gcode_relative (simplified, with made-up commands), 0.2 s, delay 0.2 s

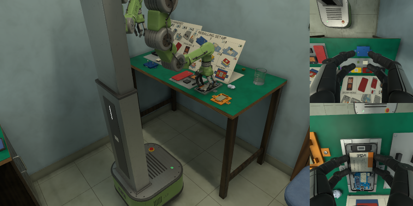R 447 -147 827, 0 -1 -100, -1 100 -1, 59, tips 18 -37 139, 18 38 140, -18 39 140, -18 -38 139. L 352 429 1086, 0 -1 -100, 1 100 -1, 29, tips 18 23 146, 18 -23 146, -18 -22 146, -18 23 146. Base. Camera -580 -1045 1585, 47 69 -54, 79 -60 -8

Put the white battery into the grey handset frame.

T1 G91 G1 X1.6 Y5.1 Z3.5 A0.0 B0.0 C0.0 S57.9
T1 M100 (index) 0.0 -1.6 -0.6
T1 M100 (middle) 0.0 -1.5 0.3
T2 G91 G1 X0.0 Y0.0 Z0.0 A0.0 B0.0 C0.0 S29.5
